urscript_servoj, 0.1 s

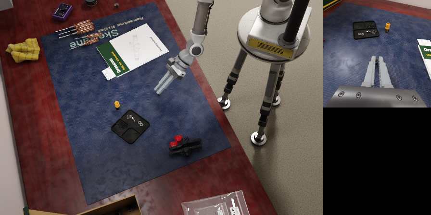R joints -39 50 24 111 21 -30 146, 356 536 46, 41 64 -65, 84 -54 0, 9. Torso joints 217. Camera -109 1379 1456, 25 -46 -85, -91 -42 -4
servoj([-0.6797, 0.8702, 0.4204, 1.9300, 0.3643, -0.5246, 2.5563])
rq_move(225)
set_torso([0.217])

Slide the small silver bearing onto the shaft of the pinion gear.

servoj([-0.6662, 0.8759, 0.4354, 1.9488, 0.3403, -0.5606, 2.5688])
rq_move(254)
